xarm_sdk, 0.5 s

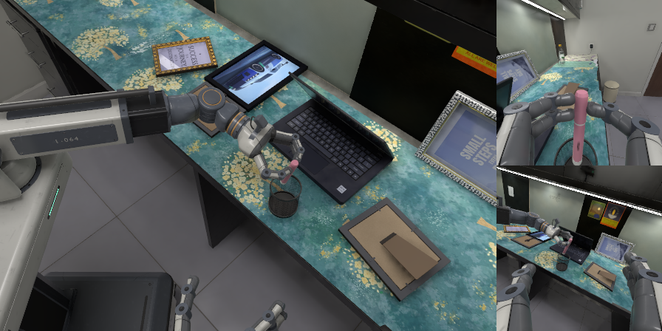R 574 -148 344, 46 87 -21, 87 -38 31, 126, tips 0 -75 146, 12 74 147, -12 74 147. L 705 176 216, 80 -55 -23, -59 -80 -10, 13, tips 0 17 129, 12 -13 130, -12 -13 131. Camera 597 -303 908, 0 57 -82, 100 0 0
right.set_servo_cartesian([574.2, -147.7, 343.6, 123.1, -67.9, 121.0])
right.set_gripper_position(850)
right.move_thumb(0.0, -74.9, 145.6)
right.move_index(11.5, 73.6, 146.7)
right.move_middle(-11.5, 73.6, 146.7)
left.set_servo_cartesian([705.2, 176.3, 216.5, -156.9, -75.3, -58.6])
left.set_gripper_position(86)
left.move_thumb(0.0, 17.2, 128.8)
left.move_index(11.5, -12.6, 130.4)
left.move_middle(-11.5, -12.7, 130.5)

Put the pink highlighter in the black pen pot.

left.set_servo_cartesian([702.2, 177.1, 195.0, -157.7, -75.5, -57.8])
left.set_gripper_position(0)
left.move_thumb(0.0, 13.2, 126.8)
left.move_index(11.5, -9.9, 129.2)
left.move_middle(-11.5, -8.8, 128.5)
